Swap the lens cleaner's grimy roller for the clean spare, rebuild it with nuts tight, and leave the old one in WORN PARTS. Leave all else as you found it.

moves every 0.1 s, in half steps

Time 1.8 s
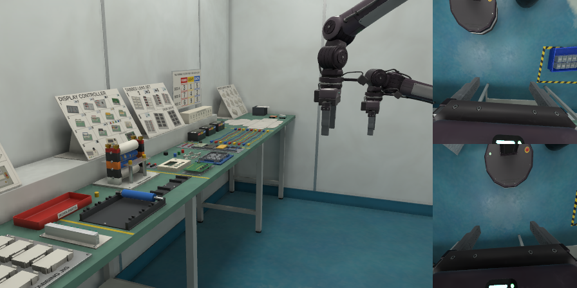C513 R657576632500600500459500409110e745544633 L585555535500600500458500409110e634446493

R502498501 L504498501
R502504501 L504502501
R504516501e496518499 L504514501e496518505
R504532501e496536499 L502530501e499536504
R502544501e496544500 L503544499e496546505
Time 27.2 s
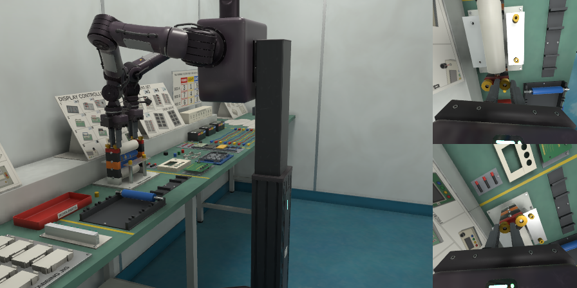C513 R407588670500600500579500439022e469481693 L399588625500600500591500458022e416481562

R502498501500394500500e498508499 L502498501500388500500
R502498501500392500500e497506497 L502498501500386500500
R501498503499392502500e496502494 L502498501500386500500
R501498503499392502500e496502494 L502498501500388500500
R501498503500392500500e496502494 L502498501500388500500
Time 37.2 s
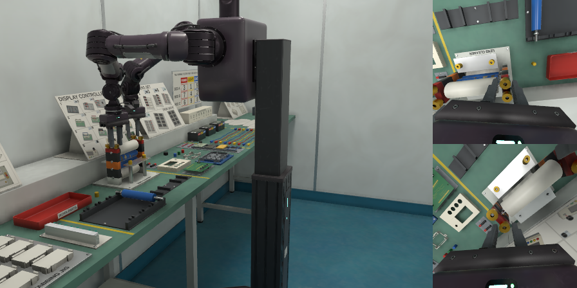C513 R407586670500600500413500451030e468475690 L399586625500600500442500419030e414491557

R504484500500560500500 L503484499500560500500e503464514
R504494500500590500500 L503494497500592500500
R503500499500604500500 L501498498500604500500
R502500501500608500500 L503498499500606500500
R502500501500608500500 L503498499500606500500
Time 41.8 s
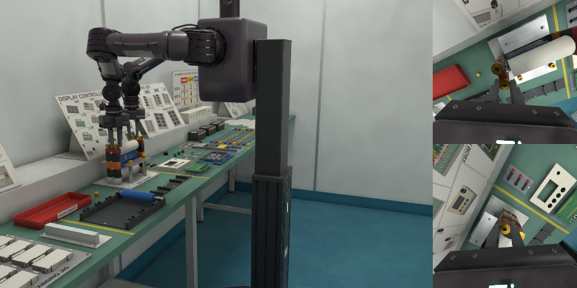C513 R407588670500600500594500535022e469481693 L399588625500600500570500571022e414490558

R502498501500388500500e497502497 L501498503500388500500e499510502
R502498501500388500500e496500494 L501498503500388500500e500502504
R502498501500388500500e496502494 L501498503502386501500e502504501
R502498501500388500500e497504497 L500498500500386500500e503502503
R500498500500390500500e497506497 L500498500500388500500e500506504
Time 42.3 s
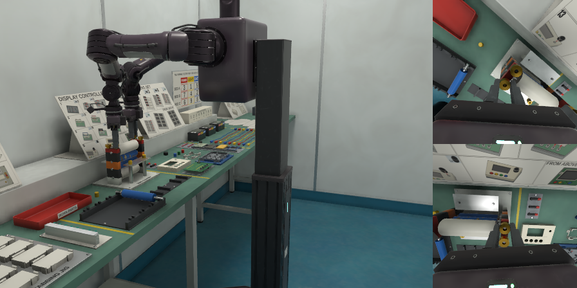C513 R408588670500600500515500599022e469481693 L399588625501600500472500596022e414491558

R500498500500390500500e496504494 L500498500499388502500e498502506
R500498500500388500500e496502494 L500498500500386500500e502500507
R500498500500388500500e497502497 L500498500500388500500e502498505
R500498500500390500500e496502494 L500498500500388500500e502500507
R501498498500390500500e496502494 L502498501500386500500e500504504
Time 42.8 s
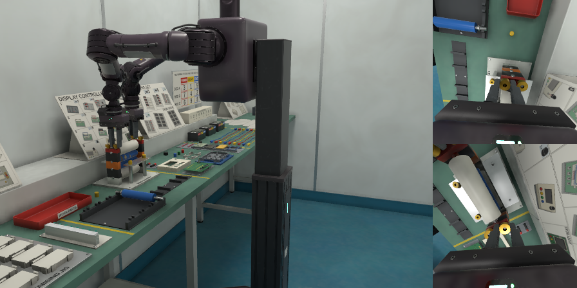C513 R408588670500600500428500570022e469481693 L399588625500600500406500533022e414491558

R501498498500388500500e496504494 L502498501500388500500e500504506
R501498498500388500500 L503498499500388500500e501506503
R501498498500388500500 L503498499500388500500e500500504
R501498498500388500500 L503498499500386500500
R503498499500396500510 L503498499500396500510e499518502
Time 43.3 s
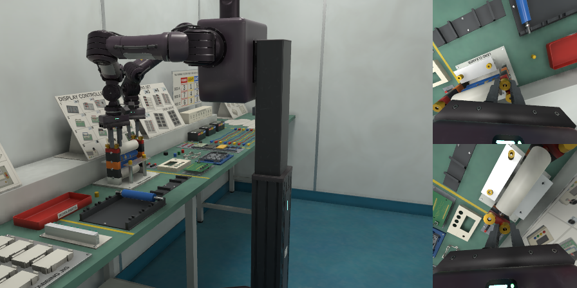C513 R407587670500600500407500462022e468476691 L399588625500600500432500427022e414492557

R503498499500436500508 L503498499500436500508
R503498499500478500500 L503498499500478500500
hold
hold
L503498499
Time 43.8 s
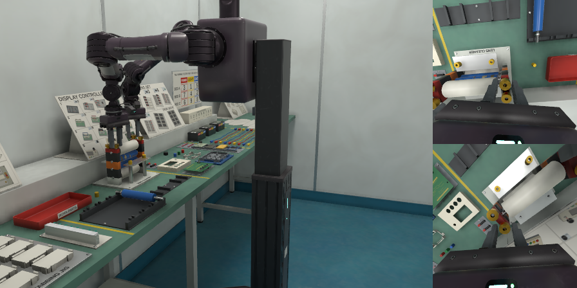C513 R407587670500600500416500445030e468474689 L399588625500600500447500415030e414493557

R503496499500502500500 L503496499
R503488499500512500500 L503488499500510500500e501480509
R504480500500528500500 L503480499500528500500e501466509
R504484500500560500500 L503484499500562500500e503466514
R503494499500592500500 L504494500500594500500e504472517
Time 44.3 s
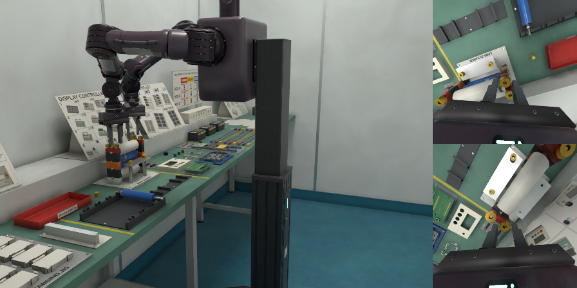C513 R407584670500600500403500477030e469474691 L399585625500600500421500438030e414487558

R503500499500608500500 L503498499500606500500
R502500501500610500500 L501498498500610500500
R502498501500610500500 L501498498500610500500
R503498499500610500500 L503500499500610500500
R503498497500610500500 L503500499500610500500
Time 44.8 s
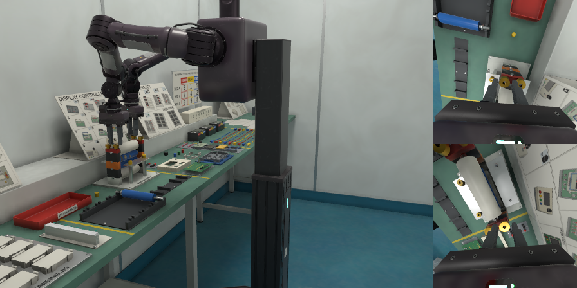C513 R407585670500600500431500573030e470482695 L399585625501600500407500537030e415481561

R503498499500610500500 L503498499500610500500
R503500499500610500500 L503498497502610501500
R504500500500610500500 L503498499502610501500e505488510
R503498499501610498500e495512496 L503498499500610500500e503496510
R503498499500610500500e493502491 L503498499499610502500e502502507
